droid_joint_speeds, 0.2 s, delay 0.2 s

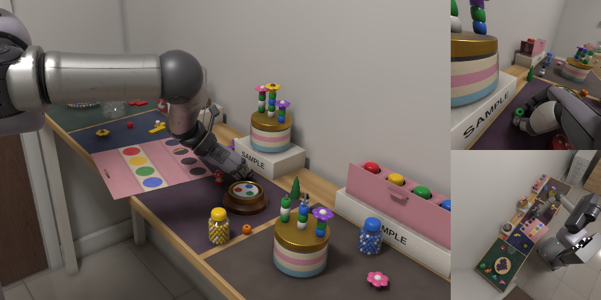R joints 91 12 49 93 42 79 7, 553 -32 13, 58 21 -79, 34 -94 0, 5, tips 13 27 104, 13 53 105, 6 37 55, -8 35 49. Torso joints 798. Base. Camera 151 -949 609, 31 82 -47, 94 -35 1

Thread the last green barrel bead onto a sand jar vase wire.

[0.30, 0.24, 0.06, 0.40, 0.11, 0.12, -0.05, 1.00, 0.000, 0.000, 0.000, 0.000, 0.000, 0.000, 0.000, 0.000, 0.000, 0.000, 0.000, 0.000, 0.003, 0.000, 0.000, 0.00]
